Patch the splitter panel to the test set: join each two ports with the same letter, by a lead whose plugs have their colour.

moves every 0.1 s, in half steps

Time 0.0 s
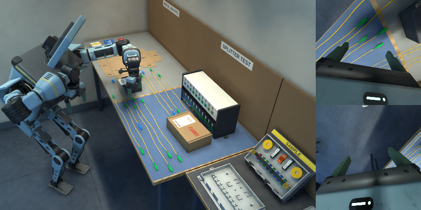C537 R390735559500600499543501590110e342696501 L463758627500600501543499590110e441715700

R500500500500500500460
R506504498499502498460 L501494509
R514510496499506498460 L500484522499498498500
R525516494498516497460 L499468543496494493500
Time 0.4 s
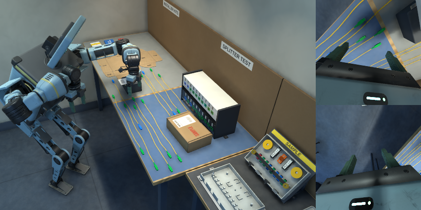C537 R392736559500600499545501589074e343697502 L463757629500600500542500591110e441715702

R535520492495524492460 L497454566494490487500
R540524491494530490460 L497444580495488484500
R540526491494532490473 L498442582494486483500
R540526489494534490500 L498442582494486483500
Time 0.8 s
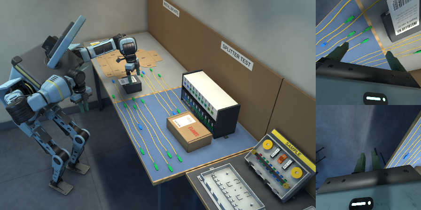C537 R400741557506600494562501578018e346698503 L462745645512599496534500594110e435713718

R541524490491534489500e519494514 L498442582495486484500
R541524490490534492500e521490518 L498440582495486484500
R541524490490532492500 L497442585496486483500
R541526490490532492500 L496442583495488482500
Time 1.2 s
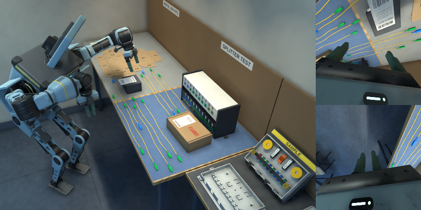C537 R410747554510598484582501557019e351697506 L462731665527596494523500597110e426712733

R541526490490532492500 L498442582495488482500
R540524489488532493500 L498448575498488485500
R540524489488534493500 L499456562500490488500
R540526489490534495500 L499470543500494493500
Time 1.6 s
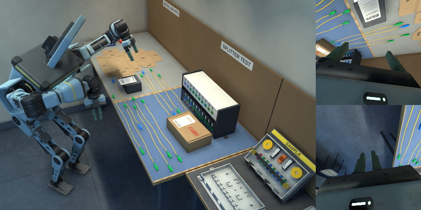C537 R419752552509596474594500535019e358697512 L461720680538592494515500599110e418713742

R541526490488532496500 L501484523
R538522492488528496500 L501494509
R531520492491524496500
R522514493494516499500
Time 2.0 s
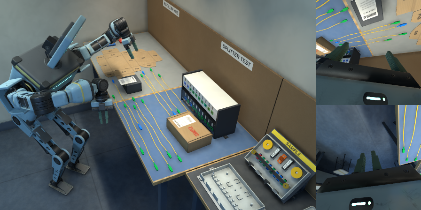C537 R426757551506594466599500517019e365699518 L461719682538592494515500599110e416713744

R514510496 L500498500
R508504497
L500500500
hold
R501500502
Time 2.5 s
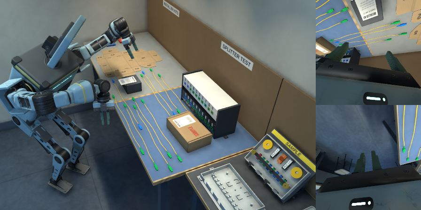C537 R428758550505593465599500514019e367700520 L461719682538592494515500599110e416713744

hold
R500500500
hold
B501499502
B505495509
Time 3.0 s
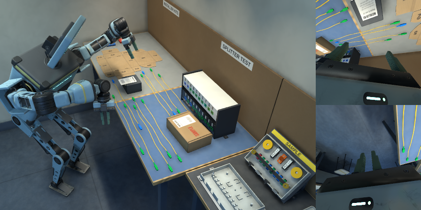C537 R428758550505593465599500514019e367700520 L461719683538592494515500599110e416713744

B510491518
B516486527
B521482535
B525478543
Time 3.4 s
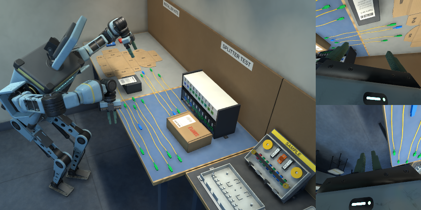C537 R439758552508593465597500523019e379700516 L460719687538592498506500600110e411713743

B529475550
B533472557
B536470562
B539468566
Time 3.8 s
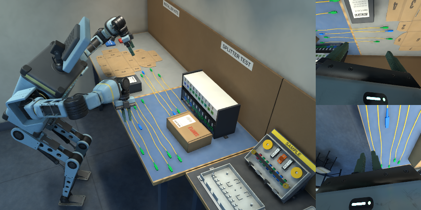C537 R461758558514593467592500540019e406700512 L458719694538592505488500599110e400713741

B541467569
B542466571
B542466572
B542466572
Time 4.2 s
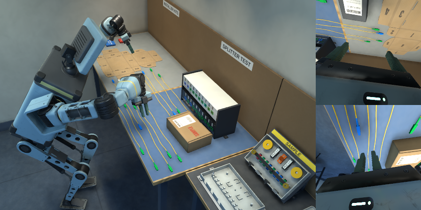C537 R482758568520593470583500556019e441700514 L453719701537592512470500595110e386713736

B542466570
B540467567
B538469564
B535471560
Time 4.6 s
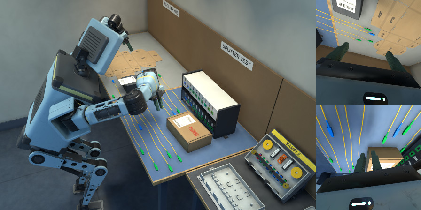C537 R505758586526593476568500574019e474700522 L447719709533592520449500586110e374713729

B531474554
B527477547
B523480540
B518484532
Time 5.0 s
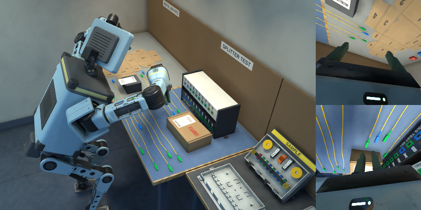C537 R516758599529593479557501582019e496700533 L442719713530592524437500578110e367713722

B513488523
B508493514
hold
hold
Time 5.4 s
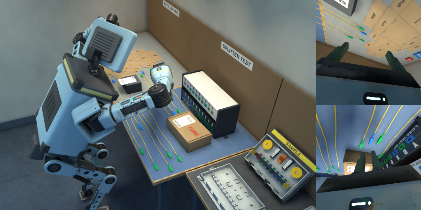C537 R519758603530593480554500584019e502700537 L440719714529592525435500576110e364713720

hold
hold
hold
hold
hold
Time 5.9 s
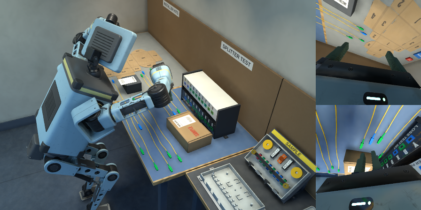C537 R519758602530593480554500584019e502700536 L440719714529592525435500576110e364713720

R505508504499504498506
R513516509498510497500
R522526512497516495500
R530534517496524493500
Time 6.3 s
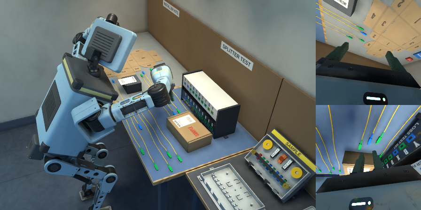C537 R521760604530593478558500581025e502702540 L440719714529592525435500576110e365713720

R531540518493528493500
R532538520492528491500
R531538518492528491500
R531538518493528493500
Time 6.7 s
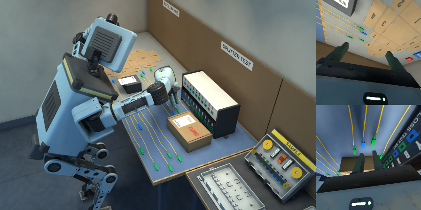C537 R528770608529589465576501566025e500708552 L440719714529592525435500576110e365713720

R527532516496524493500
R520526513496518493500
R513516509496510498500
R508508505499504498500
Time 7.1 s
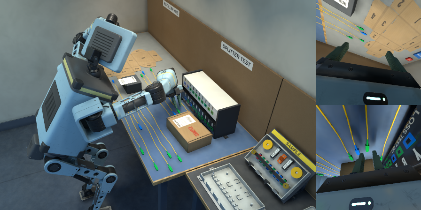C537 R533775611527587458584500554025e497714561 L440719714529592525435500576110e365713720

R504504502
R501502502500500500500
hold
R500500500
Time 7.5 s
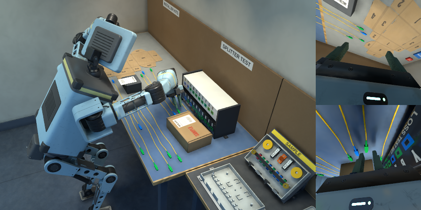C537 R533776612527587458584500553025e497715562 L440719714529592525435500576110e365713720

hold
hold
R498514497
R496528493500502500500
R497534495
